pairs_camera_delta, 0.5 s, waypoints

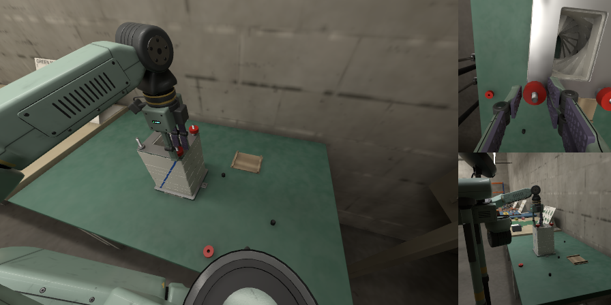R -144 -9 461, 0 70 71, 20 -70 69, 37. Base. Camera 570, 0 -70 -71

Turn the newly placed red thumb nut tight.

position x=+0 y=-1 z=+1 rotation rx=+0.0 ry=-24.8 rz=-25.2 grip=-37 | base forward=+0 left=+0 turn_left=+0.0
